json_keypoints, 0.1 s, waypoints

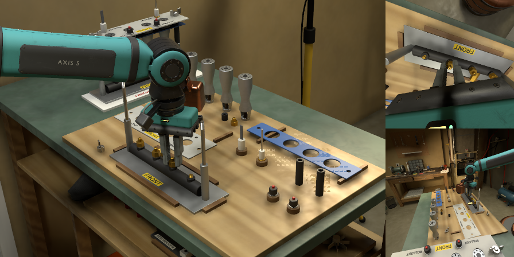R 644 -72 920, 0 0 -100, -70 72 0, 16. Camera 218 -1101 1608, 37 79 -48, 89 -44 -5
{"arm": {"points": [644.4, -71.3, 1040.3, 656.8, -84.4, 920.4, 632.0, -58.9, 920.3]}}

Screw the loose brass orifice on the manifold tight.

{"arm": {"points": [644.7, -71.9, 1040.9, 647.1, -87.1, 920.9, 641.7, -57.1, 920.9]}}
